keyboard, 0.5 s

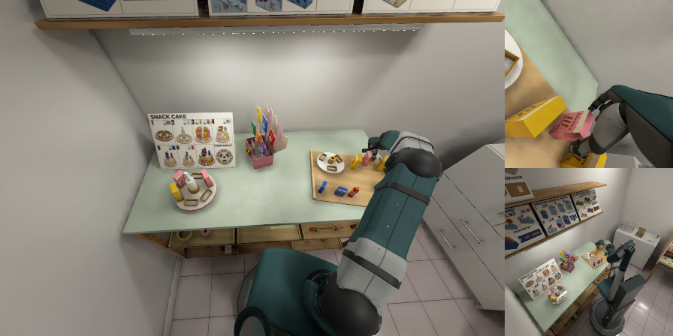R 643 684 603, 33 94 -7, 19 0 98, 44, tips 15 6 125, 15 87 125, 7 44 74. Base. Head 19 54. Camera 774, 0 80 59, 100 0 0

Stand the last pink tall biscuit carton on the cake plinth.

> x11 thumb 0 4 0 index 0 -9 0
